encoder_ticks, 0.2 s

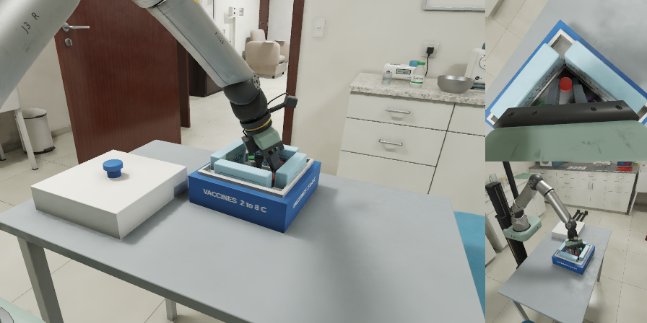R joints 1 41 -13 93 -15 28 52, 653 -174 862, 28 -32 -90, -76 -65 0, 23. Torso joints 467. Camera -23 -378 1190, 84 37 -40, 41 -91 3
2059,2512,1896,3111,1873,2364,2637,23,467

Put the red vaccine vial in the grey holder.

2059,2515,1895,3111,1873,2359,2639,0,467
